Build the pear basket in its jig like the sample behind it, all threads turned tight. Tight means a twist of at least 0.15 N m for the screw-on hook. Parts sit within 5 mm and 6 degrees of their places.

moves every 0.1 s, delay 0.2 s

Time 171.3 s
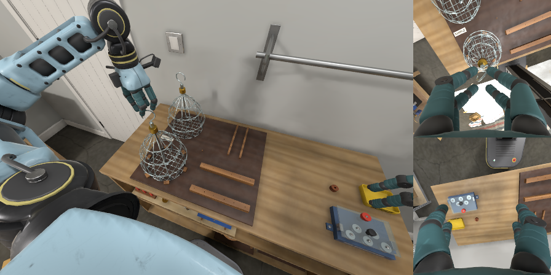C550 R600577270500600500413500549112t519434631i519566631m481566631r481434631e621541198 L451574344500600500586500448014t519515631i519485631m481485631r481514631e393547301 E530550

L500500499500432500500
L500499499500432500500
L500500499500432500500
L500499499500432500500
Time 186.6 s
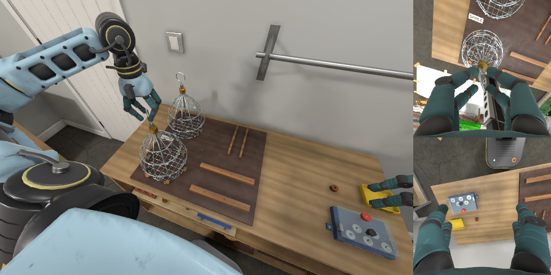C550 R600577270500600500413500549112t519434631i519566631m481566631r481434631e621541198 L451580344500600500593500464014t519515631i519485631m481485631r481516631e391543298 E530550

L499500499500576500500
L499500499500576500500
L500500499500576500500r500497499
L500499499500568500500
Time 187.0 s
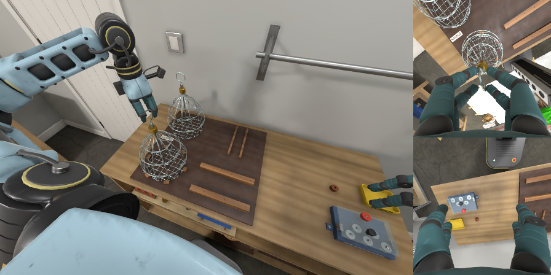C550 R600577270500600500413500549112t519434631i519566631m481566631r481434631e621541198 L451580344500600500531500405014t519515631i519485631m481485631r481515631e391543298 E530550

L500490499500528500500
L499481499500483500500
L499480499500447500500
L500486499500433500500t500495500i500505500m500505500r500495500
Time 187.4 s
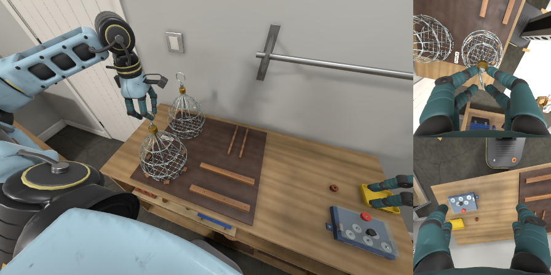C550 R600577270500600500413500549112t519434631i519566631m481566631r481434631e621541198 L451577344500600500506500400014t519515631i519485631m481485631r481513630e392544299 E530550

L500493499500429500500r500496501
L500497499500429500500i500505500m500505500
L499499499500429500500t500495500i500505500m500505500r500496500
L499500498500429500500t500495500i500505500m500505500r500495500
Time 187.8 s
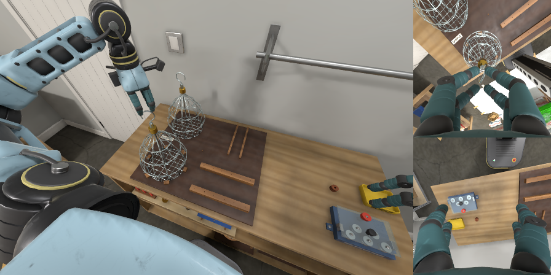C550 R600577270500600500413500549112t519434631i519566631m481566631r481434631e621541198 L451574344500600500570500429005t519511631i519489631m481489631r481510631e393545301 E530550

L499500498500429500500t500495500i500505500m500505500r500495500
L500499498500429500500t500499499i500503499m500503499r500497499
L500499499500429500500t500495498i500509497m500508497r500492497
L500499499500429500500i500508497r500493497
